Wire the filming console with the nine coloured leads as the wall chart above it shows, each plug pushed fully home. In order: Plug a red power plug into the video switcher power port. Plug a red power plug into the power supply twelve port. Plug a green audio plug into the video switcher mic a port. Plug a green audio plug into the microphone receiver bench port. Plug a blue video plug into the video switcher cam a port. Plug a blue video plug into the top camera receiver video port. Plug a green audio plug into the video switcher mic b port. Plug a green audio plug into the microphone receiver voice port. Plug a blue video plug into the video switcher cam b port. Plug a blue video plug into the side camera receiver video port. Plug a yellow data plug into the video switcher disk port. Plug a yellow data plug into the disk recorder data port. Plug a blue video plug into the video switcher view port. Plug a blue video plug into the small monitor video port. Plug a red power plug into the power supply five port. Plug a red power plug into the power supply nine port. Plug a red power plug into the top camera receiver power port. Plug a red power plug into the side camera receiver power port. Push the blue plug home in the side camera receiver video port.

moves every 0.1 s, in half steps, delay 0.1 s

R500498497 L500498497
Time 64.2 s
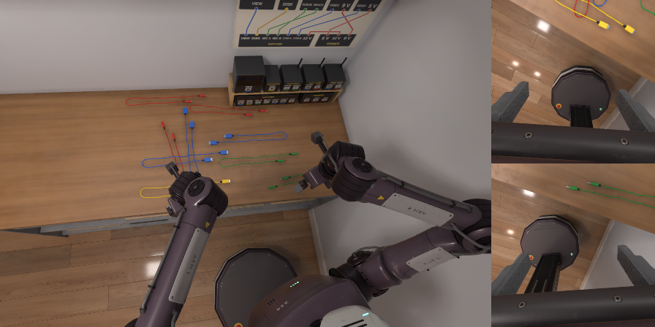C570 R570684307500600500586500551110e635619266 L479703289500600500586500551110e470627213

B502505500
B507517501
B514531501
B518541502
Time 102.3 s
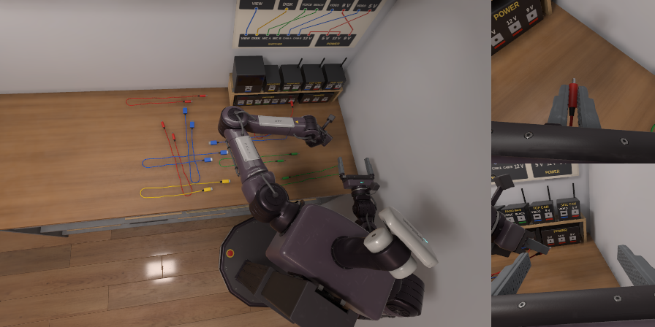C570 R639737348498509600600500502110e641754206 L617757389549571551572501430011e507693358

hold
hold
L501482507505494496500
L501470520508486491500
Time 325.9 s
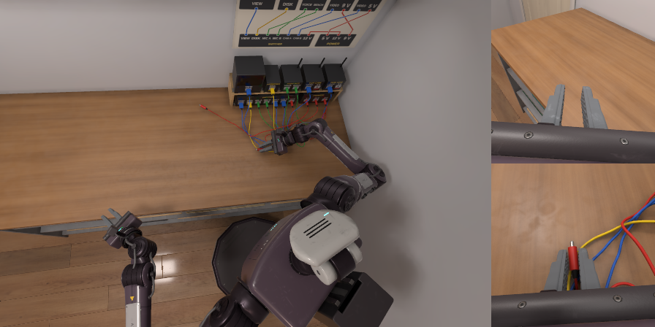C570 R547781371430571492488500599020e645722322 L402739286428542555561500580021e454703167

hold
hold
R502502499
R502504499500500500479
R500504497
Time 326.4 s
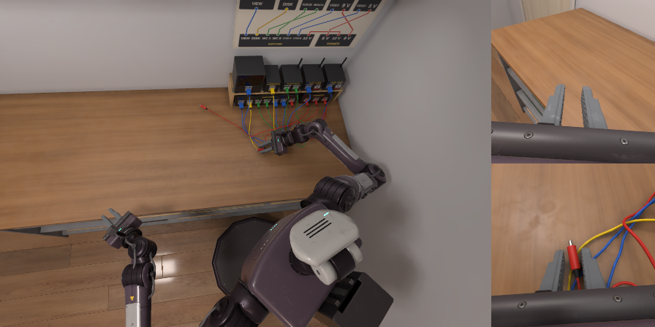C570 R548782371430571492488500599020e645722322 L402739286428542555561500580021e454703167

hold
hold
R502498499
hold
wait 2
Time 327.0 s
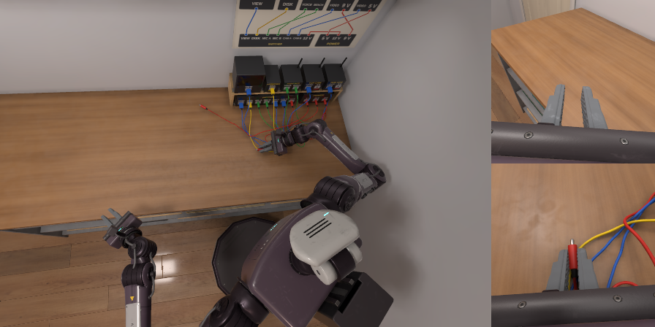C570 R547782371430571492488500599010e645723322 L402739286428542555561500580021e454703167

R503482498501502502500
R504462499501508502500
R509450505500516500500
R517448512500524500500
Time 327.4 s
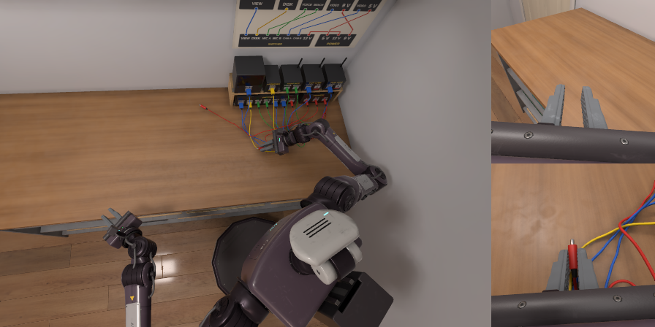C570 R549775372429571496495500600010e646723318 L402739286428542555561500580021e454703167

R530452522500530500500
R542456530500534500500
R549462535498536501500
R553466537500536500500
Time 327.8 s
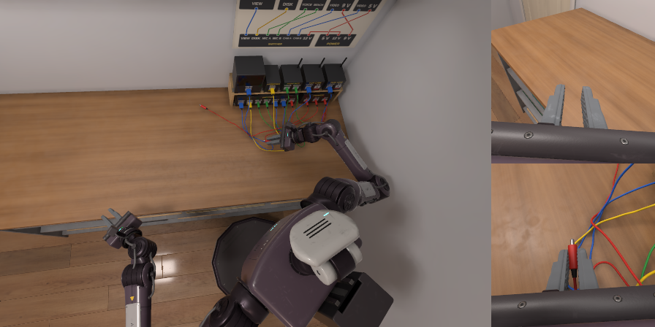C570 R557765378430571514520500598010e648724309 L402739286428542555561500580021e454703167

R557470539500534500500
R557472539500534500500
R557472539500536500500e506498475
R558472538500536500500
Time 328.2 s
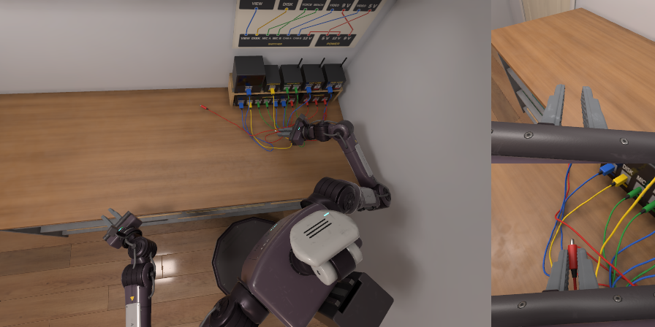C570 R569759387437571532545500589010e649724302 L402739286428542555561500580021e454703167

R558472538500534500500
R558472538502534499500
R558474538502536499500
R557474536500536500500
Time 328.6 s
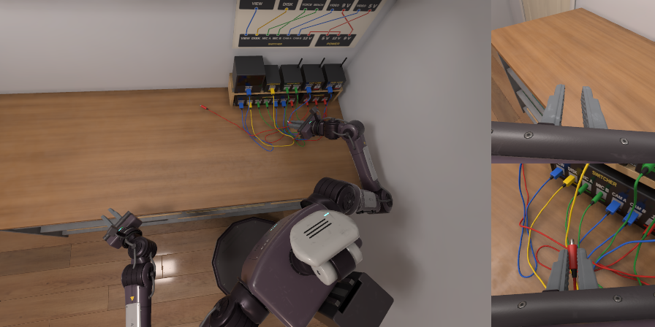C570 R582753396448571548567500574010e649725299 L402739286428542555561500580021e454703167

R560472537500534500500
R560472537500534500500
R560472537500536500500
R558474538500536500500
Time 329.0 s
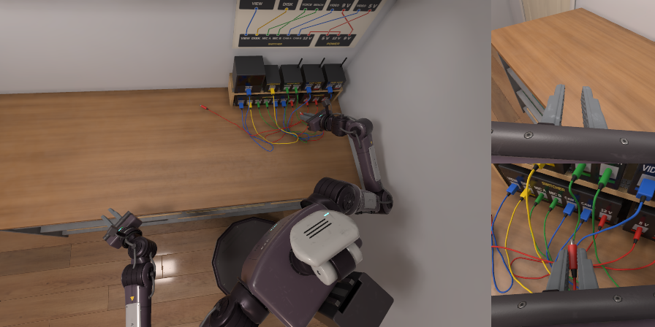C570 R595748404462571559584501553010e650724300 L402739286428542555561500580021e454703167

R558476541502536499500
R556480545502534499500
R553486550500534500500e506484531
R546494555500534500500e506482536
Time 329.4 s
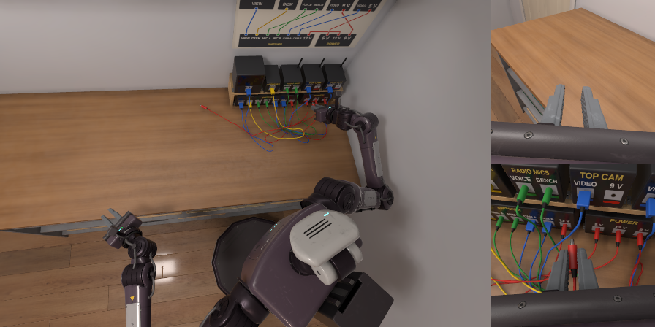C570 R607744415479571567596501529010e650722306 L402739286428542555561500580021e454703167

R537508560500530500500e499486544
R527516563500522500500e496490544
R517514553502512499500e497488538
R508508542
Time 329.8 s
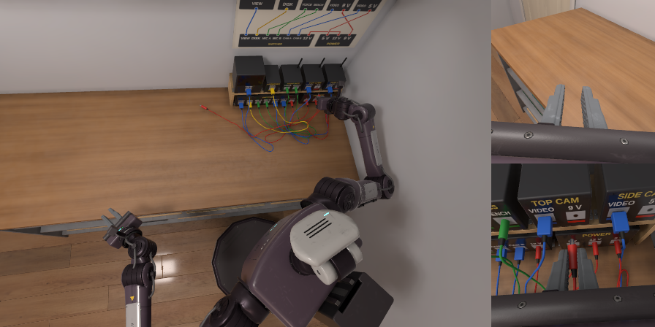C570 R613746429491571570599500513010e650719315 L402739286428542555561500580021e454703167

R501502527
R497498515
R499498506
hold
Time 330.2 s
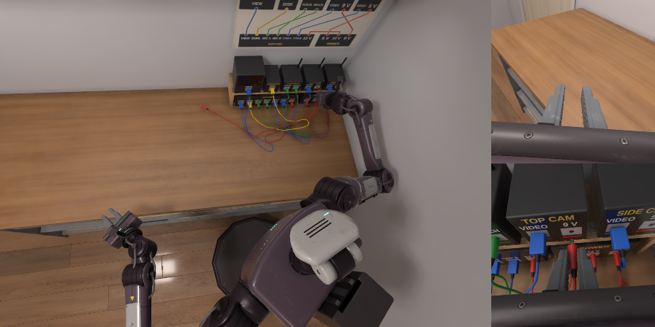C570 R613747433491571570599500513010e650718318 L402739286428542555561500580021e454703167

hold
R499500498489500499500
R497502502480500498500
R498500507486500498500
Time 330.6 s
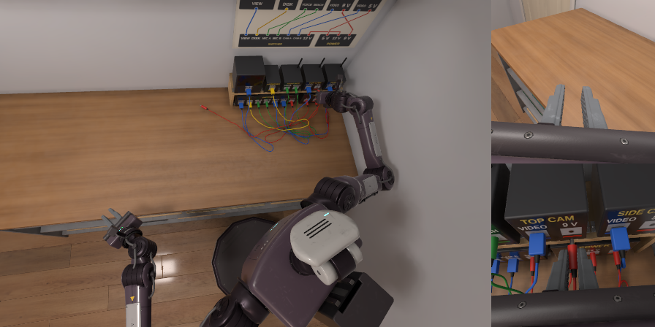C570 R613747434491576565599500513010e649715323 L402739286428542555561500580021e454703167

R501498507494500499500
R501496507
R499496508
R499498511
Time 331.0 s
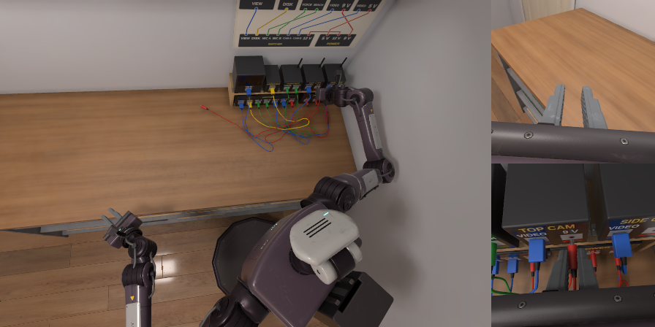C570 R613747436492577563599500513010e648713327 L402739286428542555561500580021e454703167

R497498515
R497498522
R498500527
R499500524
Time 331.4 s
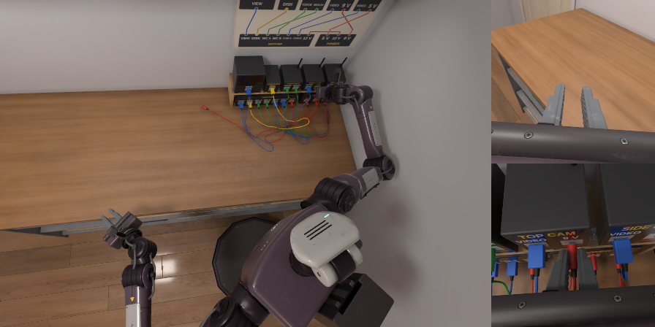C570 R613747438492578562599500513010e648711330 L402739286428542555561500580021e454703167

hold
R499498506
R502496496
R501496494
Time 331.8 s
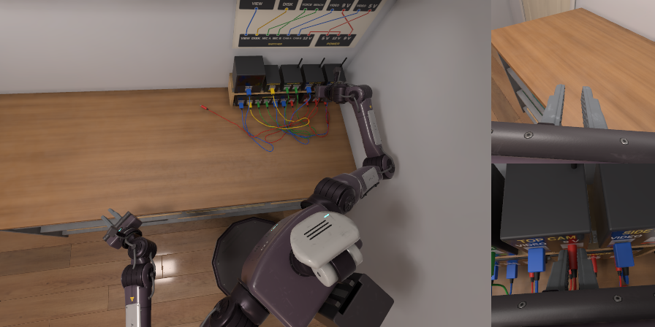C570 R612748438492578563599500512010e648711329 L402739286428542555561500580021e454703167

hold
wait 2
R499496496500500500510
hold
hold
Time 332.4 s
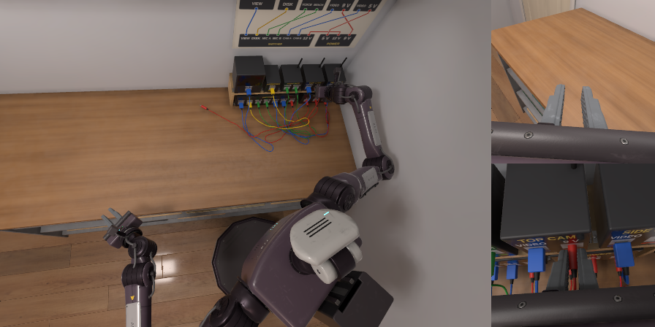C570 R612748438492578563599500512010e648712329 L402739286428542555560500580021e454703167

hold
hold
hold
R503498498
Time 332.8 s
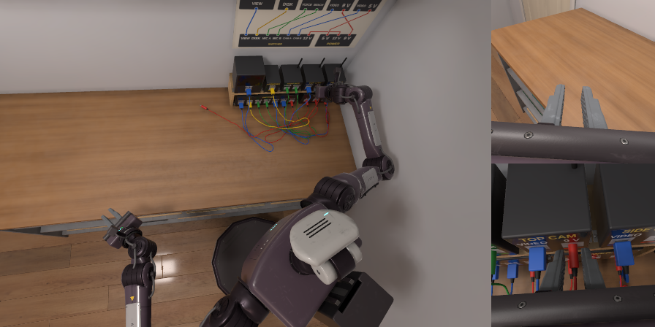C570 R612747438492577563599500512020e648712329 L402739286428542555561500580021e454703167

R504488489
R505476478501498502500
R505460465
R503452452503494500500
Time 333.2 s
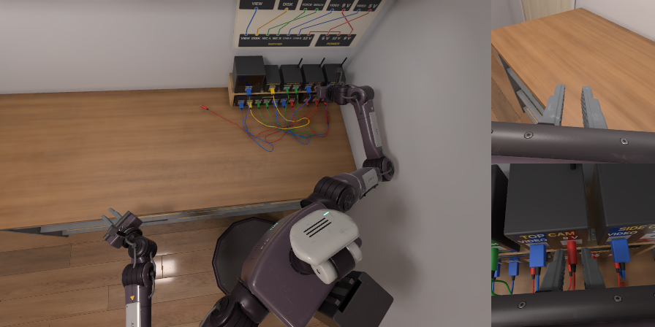C570 R613744435491577563599501513020e648713326 L402739286428542555561500580021e454703167

R495456433503488500500e516500462
R485464417503482500500e522498447
R475480407503478500500e522502434
R465496408502476503500e517506428
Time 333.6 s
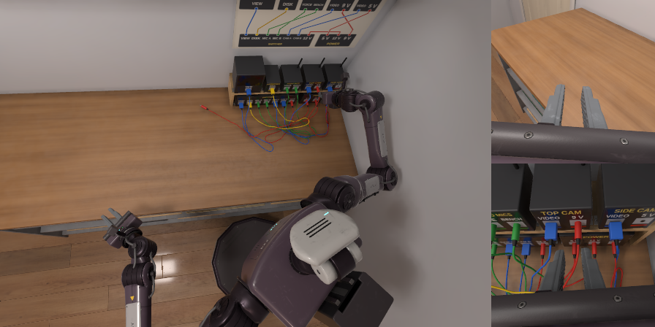C570 R612735420484576564597500523020e652714314 L402739286428542555561500580021e454703167

R450512417502476503500e507514435
R435526431504478502500
R424536446503478500500
R419542459504476502500
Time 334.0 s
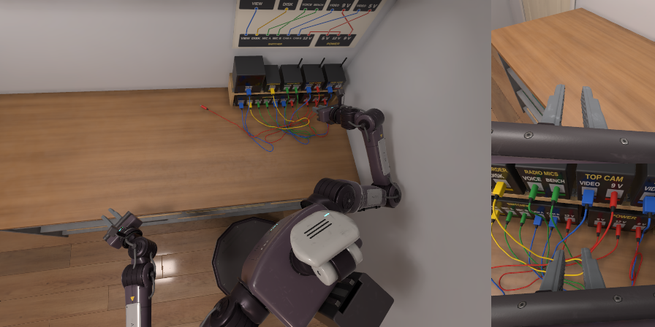C570 R600739403473574562592501539020e653719303 L402739286428542555561500580021e454703167

R418546468504476502500e479534486
R418546471502478503500
R420546474502478503500
R427542476504480502500
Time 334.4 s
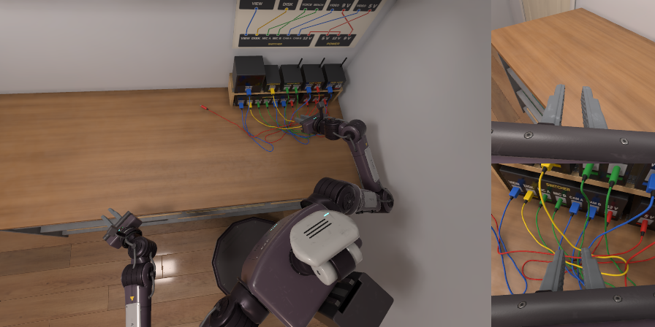C570 R581750396462572558584501554020e649725300 L402739286428542555561500580021e454703167

R441532480504484502500
R456524484501488502500
R477514490500492500500
hold
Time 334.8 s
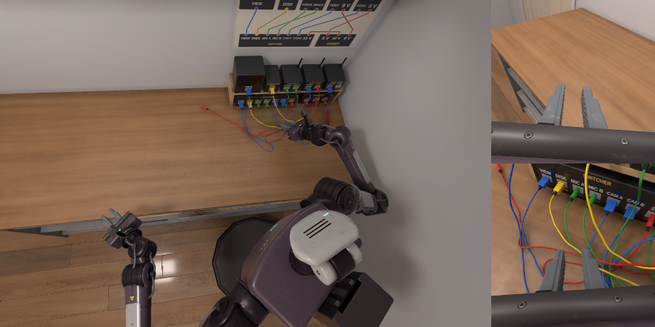C570 R569757393455571555577500564020e647728300 L402739286428542555561500580021e454703167

hold
R502498499
B500500501
B503502510
B507506525
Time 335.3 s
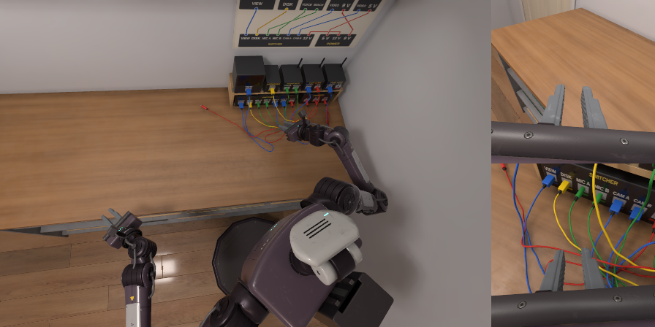C570 R569757393454571554577500564020e646728301 L402739286428542555560500580021e454703166

B512511541
B516514554
B518516562
B519517564
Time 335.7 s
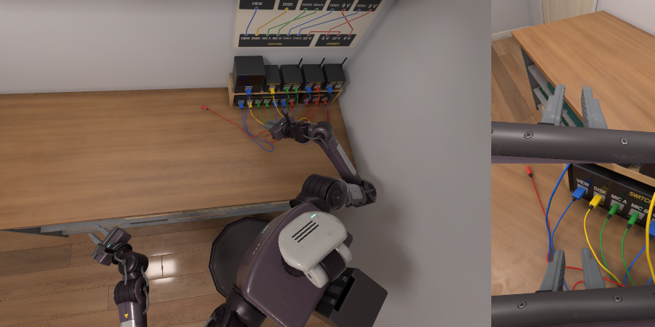C570 R540757392447571547567500574020e627728313 L390739263421542544549500587021e458703151

B518517561
B515514554
B511510542
B507506526
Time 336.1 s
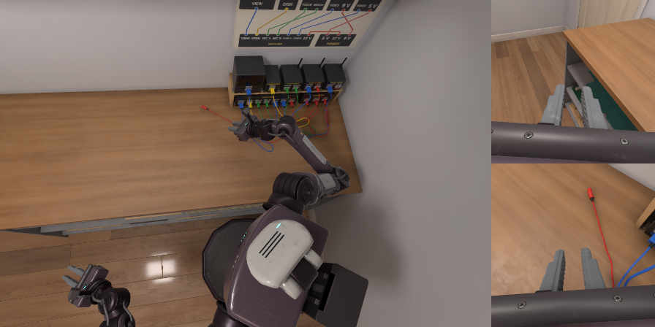C570 R504757385440571537553500585020e606728323 L378739232414542530533500595021e466703134

hold
hold
R499490524 B500500500
R489482547500502500500
